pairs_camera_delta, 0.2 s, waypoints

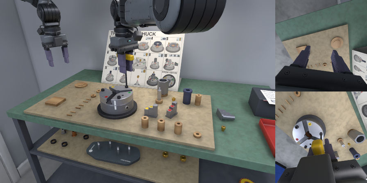R -45 -88 689, 3 91 42, 71 -31 63, 22. L -363 -137 823, 2 90 43, 69 -33 65, 62. Base. Camera 382, -2 -90 -43

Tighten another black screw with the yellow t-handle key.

R: position x=+0 y=+0 z=+0 rotation rx=+0.1 ry=-0.7 rz=-0.1 grip=-5 | L: position x=+0 y=+0 z=+0 | base forward=+0 left=+0 turn_left=+0.0
